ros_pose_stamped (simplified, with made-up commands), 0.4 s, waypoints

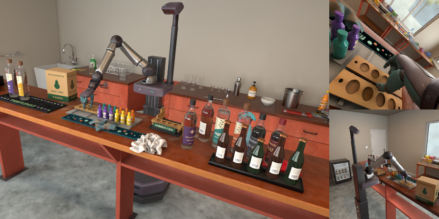R 542 -250 45, 10 0 -99, 99 -3 10, 34, tips 15 13 124, 15 81 125, 6 44 74, -10 40 66, -22 39 59. Base. Camera 1826 819 674, -88 -32 -35, -37 92 9
pose: {position: {x: 0.5423, y: -0.2503, z: 0.0450}, orientation: {x: 0.716, y: 0.696, z: 0.036, w: 0.037}}
gripper: {position: 0.0339}
thumb: {thumb_x: 0.0147, thumb_y: 0.0135, thumb_z: 0.1242}
index: {index_x: 0.0150, index_y: 0.0811, index_z: 0.1253}
middle: {middle_x: 0.0062, middle_y: 0.0437, middle_z: 0.0740}
ring: {ring_x: -0.0097, ring_y: 0.0405, ring_z: 0.0657}
little: {little_x: -0.0216, little_y: 0.0390, little_z: 0.0591}
base: {forward: 0.0000, left: 0.0000, turn_left: 0.000}

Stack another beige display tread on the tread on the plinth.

pose: {position: {x: 0.5317, y: -0.2503, z: 0.0419}, orientation: {x: 0.716, y: 0.696, z: 0.037, w: 0.037}}
gripper: {position: 0.0358}
thumb: {thumb_x: 0.0150, thumb_y: 0.0117, thumb_z: 0.1245}
index: {index_x: 0.0150, index_y: 0.0809, index_z: 0.1253}
middle: {middle_x: 0.0062, middle_y: 0.0437, middle_z: 0.0742}
ring: {ring_x: -0.0097, ring_y: 0.0404, ring_z: 0.0651}
little: {little_x: -0.0214, little_y: 0.0388, little_z: 0.0583}
base: {forward: 0.0000, left: 0.0001, turn_left: 0.000}
